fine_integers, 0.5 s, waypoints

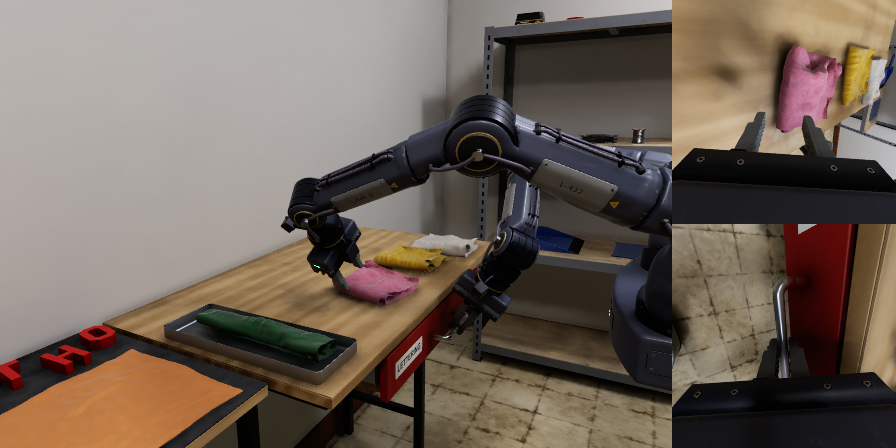R 472 30 729, 51 1 -86, 86 2 51, 12. L 646 199 876, 2 -63 -78, -14 -77 62, 47. Base. Camera 147 1035 1219, 52 -82 -24, -85 -53 -3
47163,2984,72917,19003,19380,5329,1174,64636,19876,87650,24624,-1672,922,4718,0,0,0

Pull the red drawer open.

45474,2951,72762,19176,19550,5107,27,64633,19868,87638,24626,-1674,925,4718,-17,3,-1
